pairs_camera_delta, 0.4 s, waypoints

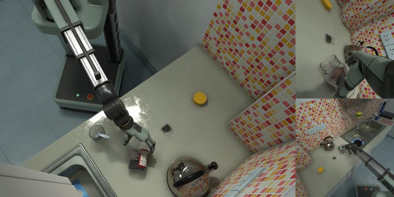R -40 207 1065, -11 78 61, 99 16 -2, 96, tips 15 -12 123, 21 105 125, 4 106 125, -13 107 121. Camera 2004, 3 -36 -93

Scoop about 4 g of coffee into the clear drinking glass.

position x=+4 y=-32 z=-45 thumb thumb_x=+0 thumb_y=+0 thumb_z=+0 index index_x=+0 index_y=+2 index_z=+0 middle middle_x=+0 middle_y=+0 middle_z=+0 ring ring_x=+0 ring_y=-1 ring_z=+0
